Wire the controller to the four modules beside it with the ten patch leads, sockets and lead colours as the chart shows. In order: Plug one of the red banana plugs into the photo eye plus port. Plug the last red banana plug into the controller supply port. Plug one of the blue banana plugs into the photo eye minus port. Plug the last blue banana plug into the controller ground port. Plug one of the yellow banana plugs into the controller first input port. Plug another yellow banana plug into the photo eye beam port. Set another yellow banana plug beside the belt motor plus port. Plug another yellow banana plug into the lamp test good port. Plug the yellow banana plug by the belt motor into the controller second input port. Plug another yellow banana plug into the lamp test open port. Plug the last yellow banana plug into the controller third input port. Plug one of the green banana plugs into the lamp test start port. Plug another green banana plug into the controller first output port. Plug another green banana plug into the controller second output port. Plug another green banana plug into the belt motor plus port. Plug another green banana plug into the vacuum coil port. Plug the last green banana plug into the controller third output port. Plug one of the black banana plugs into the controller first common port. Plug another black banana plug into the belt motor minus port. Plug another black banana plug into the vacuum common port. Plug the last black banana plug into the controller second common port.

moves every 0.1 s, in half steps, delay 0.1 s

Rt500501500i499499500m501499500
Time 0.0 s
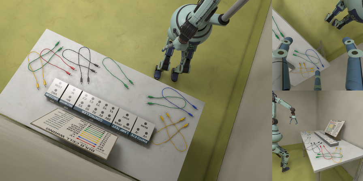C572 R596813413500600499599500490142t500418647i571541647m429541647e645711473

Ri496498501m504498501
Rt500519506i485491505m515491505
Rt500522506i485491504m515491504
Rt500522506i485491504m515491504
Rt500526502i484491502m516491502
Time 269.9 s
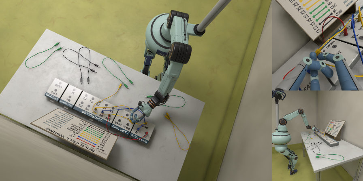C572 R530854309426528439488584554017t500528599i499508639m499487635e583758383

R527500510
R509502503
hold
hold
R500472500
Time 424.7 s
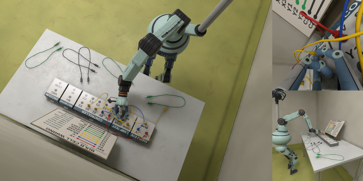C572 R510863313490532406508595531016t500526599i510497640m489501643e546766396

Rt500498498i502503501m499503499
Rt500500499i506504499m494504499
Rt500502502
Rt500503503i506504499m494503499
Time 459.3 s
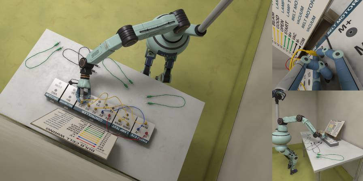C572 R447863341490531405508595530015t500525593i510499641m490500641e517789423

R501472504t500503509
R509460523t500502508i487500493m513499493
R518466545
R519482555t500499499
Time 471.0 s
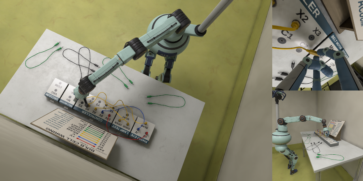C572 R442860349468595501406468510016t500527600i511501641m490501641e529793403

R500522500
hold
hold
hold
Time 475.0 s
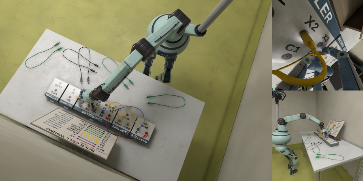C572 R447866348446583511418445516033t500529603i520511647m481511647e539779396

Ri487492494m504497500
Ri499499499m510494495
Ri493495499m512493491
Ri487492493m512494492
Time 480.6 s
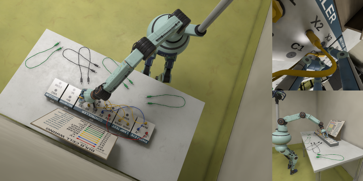C572 R449866349445583510418444513033t500528602i519512647m480512647e540776397

Ri502500500m506496500
Rm512493494
Ri494496501m509494496
Ri487492494m504497499
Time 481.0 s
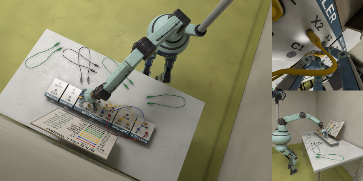C572 R449866349445583510418444513027t500528602i520512647m489507643e540776397

Ri498499499m509494496
Ri493495500m512493492
Ri487492492m512493492
Ri487492492m509496494
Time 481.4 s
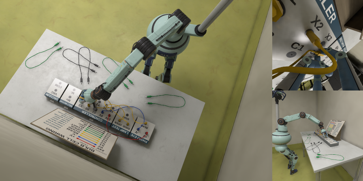C572 R449866349445583510418444513020t500528602i515509646m492502641e540776397

Rm509500496
Rt500500498i490495494m509502496
Rt500500497
hold
R500502500
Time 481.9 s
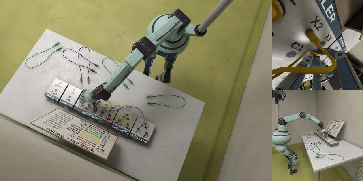C572 R449866349445583510418444513018t500528599i514506644m492501641e540776397

R500488500t500500501m509502497
R500474500
R499458499
R499450499
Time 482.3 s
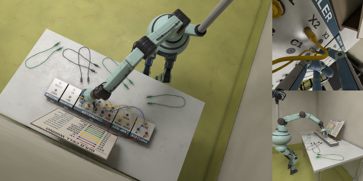C572 R449862349445583510418445513018t500528600i514506644m492501641e540774397

R499446501
R499454501
R500472500
hold
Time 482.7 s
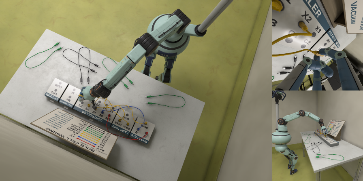C572 R449851349445583510418445513018t500528600i514505644m492501642e542768399

hold
hold
R497498506490506490500
R496496510480514480500
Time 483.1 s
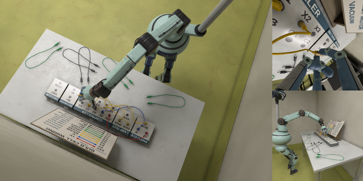C572 R449852349446584509417446514018t500528600i514505644m492502642e542768399

R496496513477516478500
R497498511476516476500
R497496511476516476500
R496496510476516476500
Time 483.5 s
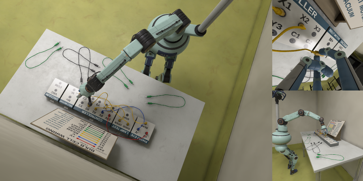C572 R449851351462592499413464533018t500528600i513505643m492502642e538767403

R496498510477516475500
R496498510477516475500
R497500511476516476500
R497500511476516476500
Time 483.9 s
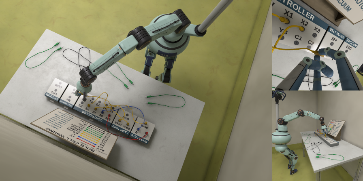C572 R449850352478597486413487548017t500528600i513504643m492503642e532769408

R497498511476514476500
R497498511476516476500
R497500511477516478500
R499500510476516476500
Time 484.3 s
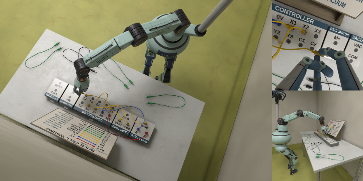C572 R449850355494595468420515559017t500528600i513504643m492503642e526771415

R499500510476516476500
R496498510477516478500
R497500509476516476500
R499502510476514476500
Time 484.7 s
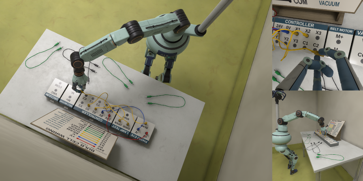C572 R448849356504589454431536563017t500528600i513504643m492503642e523773420

R497500511476514476500
R499500510476516476500
R499502510476516476500
R499502510477516478500
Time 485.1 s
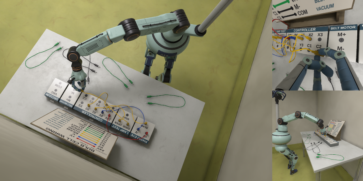C572 R448849358513577438447558561017t500528600i513504643m492503642e519776425

R499502513477516478500
R499500510476516476500
R499500510476516476500
R500502508476516476500
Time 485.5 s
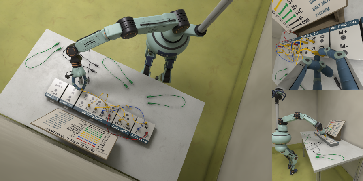C572 R448849360517562424466576555017t500528600i513504643m492503642e516779430

R502506507476516476500
R501506501477516478500
R501508496477514478500
R503510489479514479500
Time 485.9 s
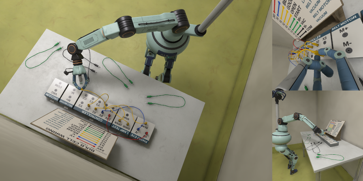C572 R448849360516545412486589543017t500528600i513504643m492503642e514782433

R503516477484510487500
R505522469
R505514477500500500500
R503506491
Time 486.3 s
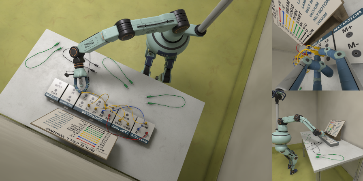C572 R449853355515535408496594535017t500528600i513504643m492503642e513788432

R500500500
hold
R499500496499500499500
R497504475498502493500
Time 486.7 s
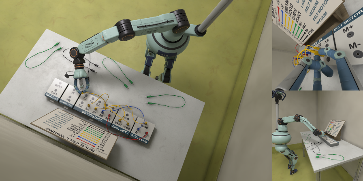C572 R449853354515536408496593536017t500528600i513504643m492503642e513788432

R495506453498504487500
R495508445497506486500
R497512449497506486500
R497516460498506487500
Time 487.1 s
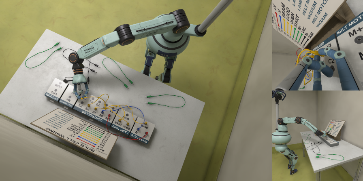C572 R448854345515533407505594534017t500528600i513504643m492503642e513795429

R498516473500504492500
R498510487499502496500
hold
R500500500
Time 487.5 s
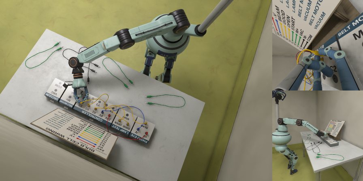C572 R448857340515532406511594533017t500528600i513504643m492503642e514804427

hold
hold
R501506499
R501512499
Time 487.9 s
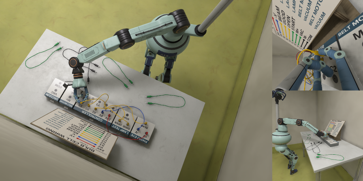C572 R448857340515531406511594533017t500528600i513504643m492503642e514804426

R500516500
R500514500
R500512503
R499510507
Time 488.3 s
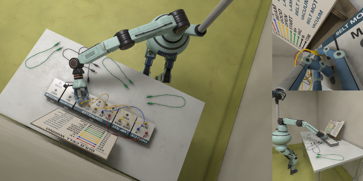C572 R448859340515531406511594533017t500528600i513501642m492502642e514806427

R499512510
R499514510
R500512506
hold
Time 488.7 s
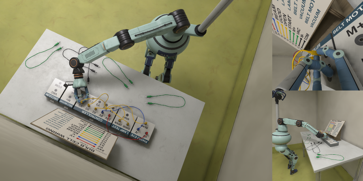C572 R448861341515531406511594533017t500528600i513498642m492501642e513807427

hold
R500496500
R499488501
R499492504
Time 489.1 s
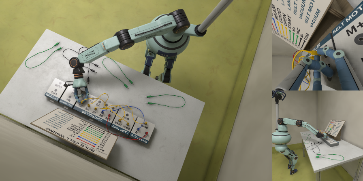C572 R448860341515531406511594533017t500528600i513500642m492503642e513807427

R500500506
R500506503
R499508501
R500512500
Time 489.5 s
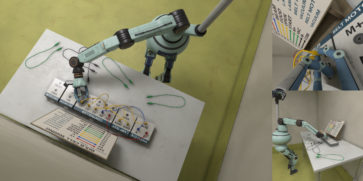C572 R448860342515531406511594533017t500528600i513500642m492504642e513806428

R500518500
R500516500
R499512501
R500510503t500499498
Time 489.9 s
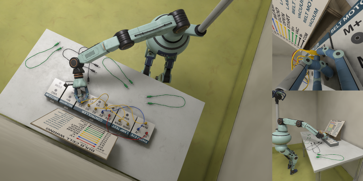C572 R448862342515531406511594533017t500528600i512499642m492502642e513808428

R500512503t500498498
Rt500498499
Rt500498497
Rt500501501
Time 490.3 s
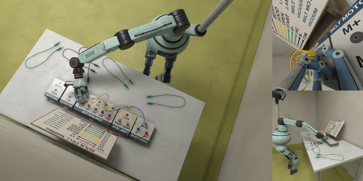C572 R448863342515531406510594533015t500526598i512497642m492502642e513809428

Rt500502502i492505497
R500506500
R500490500
R501472504t500499496
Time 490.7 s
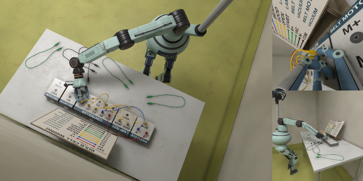C572 R448862342515532406511594533016t500527599i513498642m493502642e513808428

R502464524t500500497i491502496m508498496
R503472545t500500499i490500495
R504486557t500501502
R505500552t500501502
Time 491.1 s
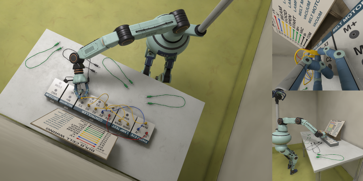C572 R448856349515531406511594533016t500527597i513501642m493504642e513798429

R503504531t500501503
R502502510
hold
hold
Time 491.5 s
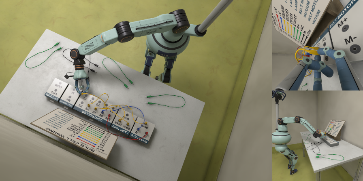C572 R449857355515531406511594533017t500528601i513501642m493504642e512794432

R500476500503500503500
R500456500506498508500
R500460500512496520500
R500478500516494527500
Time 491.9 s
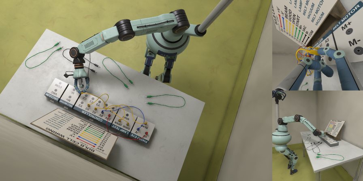C572 R449851355514535407506593536017t500528601i513501642m493504642e513788432

R499488499519492529500
R496492499522492529500
R494496497522490529500
R494500497522490529500
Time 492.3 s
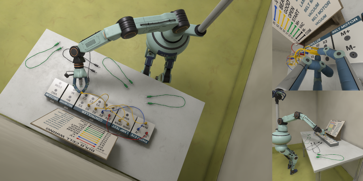C572 R448849355509550414484586549017t500528600i513501642m493504642e516779430

R491502497522490529500
R493502499522488529500
R494502497523486528500
R496504499522486527500
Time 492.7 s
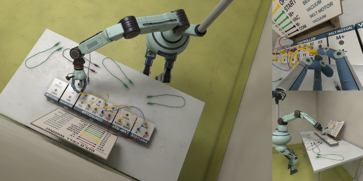C572 R446850355503565424461571559017t500528601i513501642m493504642e519774427

R494504497522486527500
R494504497523486525500
R494504497524486524500
R494504497524486524500
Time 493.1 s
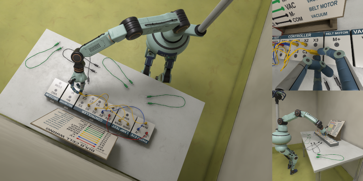C572 R445851354497577436442551564017t500528600i513501642m493504642e521771424

R494504497524484524500
R494504497524482524500
R496506499524482521500
R497506497526482519500
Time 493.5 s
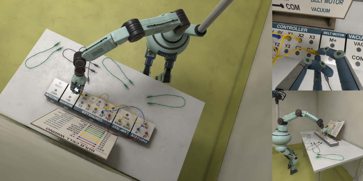C572 R443853354490586450427528563017t500528601i513501642m493504642e524770420

R496506496526482519500
R494506497526482519500
R494506497526482519500
R497506497527482518500
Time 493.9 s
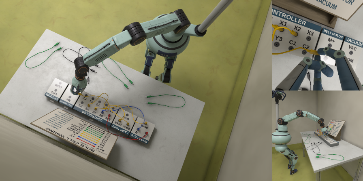C572 R442854354482592465417505555017t500528600i513501642m493504642e526771416

R497506497528480517500
R494506497528480517500
R496508496528480514500
R497510497530480512500
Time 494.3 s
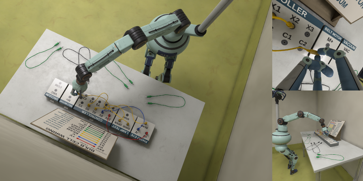C572 R441856354475595482410484541017t500528600i513501642m493504642e528774411

R499510496530480512500
R500510497530482512500
R500512497528482511500
R500518497526484508500
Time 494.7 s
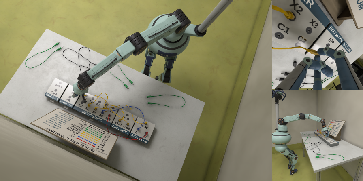C572 R441858354468595499408469522017t500528601i513501642m493504642e529781406

R501526499517490505500
R500530500506496503500
R500520500
R500508500
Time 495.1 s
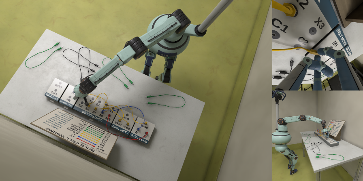C572 R440863354464593506408464512017t500528600i513501642m493504642e530788403

hold
hold
Rt500500502i504503499m494503501
Rt500500501i506504499m494504499
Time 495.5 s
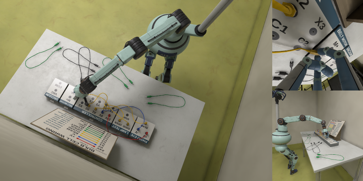C572 R440864354464593506408464512017t500528601i513501642m493504642e530788403

Rt500499498m494504499
Ri507505500m493504500
Ri506507503m491505503
Ri501505503m494504504
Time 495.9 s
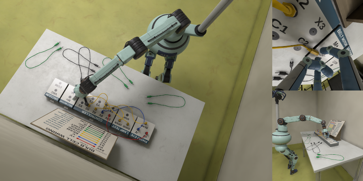C572 R440864354464593506408464512028t500527599i520506641m485508642e530788403

Ri497503503m497502503
Rt500501501i497501503m499501503
Ri499501503
Rt500501502
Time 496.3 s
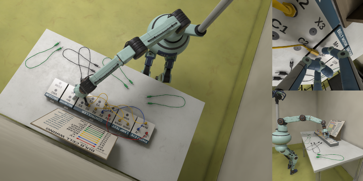C572 R440864354464593506408464512033t500528600i520511645m480512646e530788403

Rt500500502
Rt500500502
R500496500
R500476500501504504500
R501458499503508508500
R510462496503516514500
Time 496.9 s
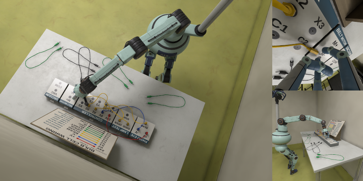C572 R440860354462592507409462514034t500528602i520511647m480512647e531785403

R517478494505522521500
R524496490507524524500
R527508490507522521500
R518508493504514513500
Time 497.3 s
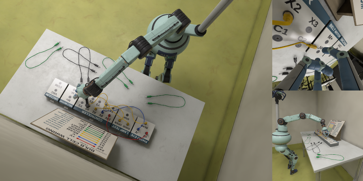C572 R443856353452586516417450525034t500528603i520511647m480512647e536780399

hold
hold
hold
R499522501
